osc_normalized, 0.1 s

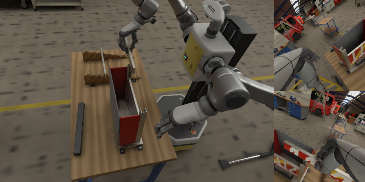R 559 96 384, -3 25 -97, 99 10 0, 7, tips 17 38 134, 25 61 136, 6 61 135, -11 60 131. L 454 579 403, 0 0 -100, -100 0 0, 104, tips 9 10 133, 25 -112 135, 6 -113 135, -11 -113 131. Base. Camera 690 868 970, -17 -63 -76, -98 16 9

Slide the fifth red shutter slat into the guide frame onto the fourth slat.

[-0.010, 0.144, -0.009, 0.000, 0.000, 0.000, 1.00, 0.000, 0.000, 0.000, 0.000, 0.000, 0.000, 0.000, 0.000, 0.000, 0.000, 0.000, 0.000, 0.000, 0.000, 0.000, 0.000, 0.000, 0.000, -1.00, 0.000, 0.000, 0.000, 0.000, 0.000, 0.000, 0.000, 0.000, 0.000, 0.000, 0.000, 0.000, 0.000, 0.000, 0.000]
